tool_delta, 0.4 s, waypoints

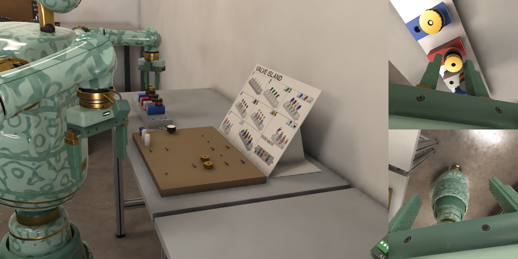R -177 338 728, 0 100 0, -55 0 -83, 110. L -174 429 1727, 0 100 0, 93 0 -36, 36. Base. Camera 520, 1 34 94, 100 -3 0

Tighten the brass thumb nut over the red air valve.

R501500500 L500501500500500401500 B500500500
